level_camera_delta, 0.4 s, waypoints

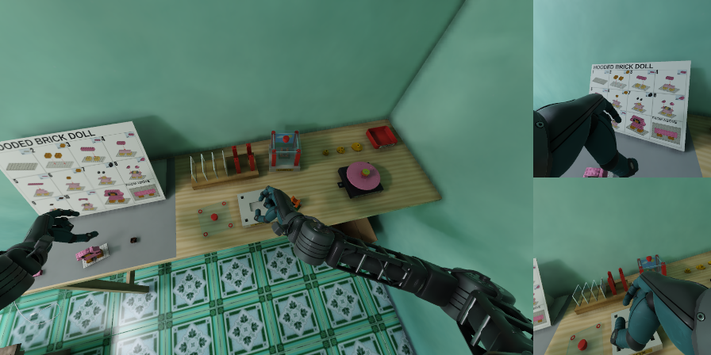R -27 597 246, -73 67 15, 21 0 98, 13, tips 18 27 106, 18 67 108, 7 43 74, -10 40 66. L -495 569 182, 22 88 41, 77 10 -63, 46, tips 15 -5 123, 15 -89 124, 6 -44 74, -10 -40 66. Base. Head -13 60. Camera 1517, 0 87 50, 100 0 0

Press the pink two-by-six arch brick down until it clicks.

R500500501500500500501t500499500m500500500r500500500 L546456530523481472501t499501500i500500500m500500500r500499500 B500500500
